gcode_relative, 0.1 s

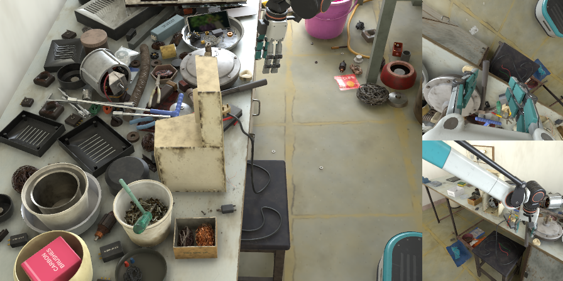R 733 -293 120, 13 11 -99, -48 88 3, 72. Camera 526 963 1114, 21 -65 -73, -96 -26 -5

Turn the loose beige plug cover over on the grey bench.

G91 G1 X10.4 Y-16.7 Z-10.0 A0.0 B-0.2 C1.0 S71.9
